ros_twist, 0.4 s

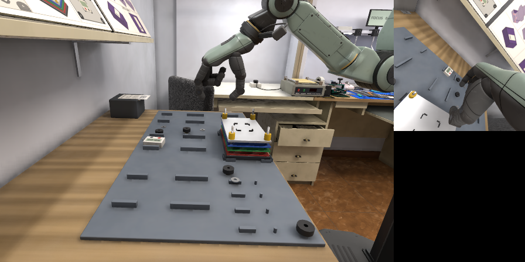R 606 96 153, 3 -16 -99, 100 9 2, 41, tips 20 16 142, 20 100 147, 8 52 90, -13 49 80. Base. Camera 570 716 281, 14 -92 -36, -99 -16 3

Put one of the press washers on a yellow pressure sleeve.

twist: {linear: {x: 0.059, y: -0.113, z: -0.002}, angular: {x: 0.17, y: 0.03, z: 0.00}}
gripper: {position: 0.021}
thumb: {thumb_x: 0.004, thumb_y: 0.026, thumb_z: -0.015}
index: {index_x: 0.007, index_y: -0.035, index_z: -0.031}
middle: {middle_x: 0.000, middle_y: 0.000, middle_z: 0.000}
ring: {ring_x: 0.000, ring_y: 0.000, ring_z: 0.000}
cmd_vel: {linear: {x: 0.000, y: 0.000}, angular: {z: 0.000}}
